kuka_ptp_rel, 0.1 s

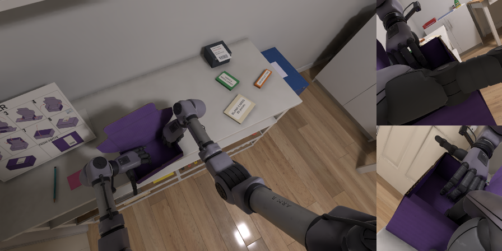R joints 27 -8 62 33 -92 -92, 503 -89 843, -2 6 -100, -11 99 6, 7, tips 16 37 122, 21 58 123, 5 60 123, -12 62 121, -31 61 110. L joints 15 -3 75 47 -84 -79, 465 88 826, -5 -24 -97, -21 95 -23, 72, tips 120 4 40, 24 -84 124, 5 -84 121, -14 -82 119, -42 -112 96. Torso joints 651. Base. Camera 215 -26 1662, 38 -18 -91, -42 -91 0

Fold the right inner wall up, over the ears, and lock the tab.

R: PTP_REL {A1 0.12, A2 0.42, A3 -0.19, A4 1.25, A5 -0.04, A6 -0.18}
R: GRIP(0.0)
R: SET_thumb({thumb_x 0.0, thumb_y 0.5, thumb_z -1.0})
R: SET_ring({ring_x 0.1, ring_y -1.6, ring_z 0.0})
L: GRIP(72.2)
